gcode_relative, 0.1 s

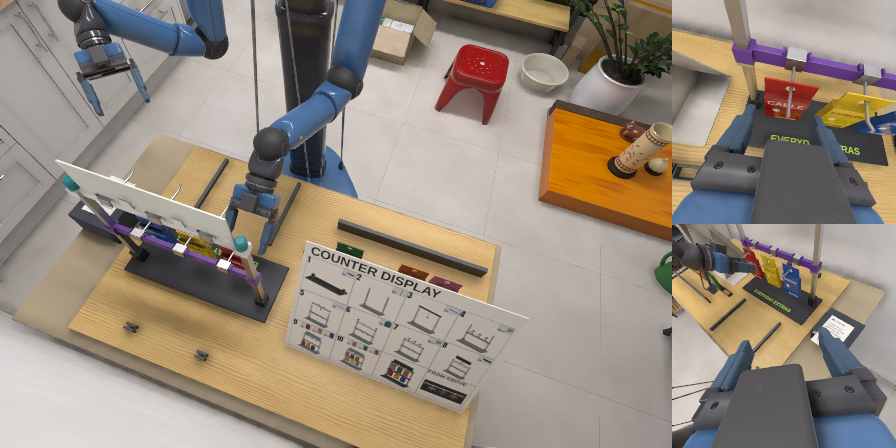R 417 -313 1111, 66 51 -56, 61 -79 0, 94. L 656 33 1001, 79 -13 -60, -16 -99 0, 78. Base. Camera 985 257 1763, -48 -4 -88, -18 98 5

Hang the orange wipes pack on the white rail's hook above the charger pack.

T2 G91 G1 X-9.7 Y10.8 Z2.7 A0.0 B0.0 C0.0 S74.6
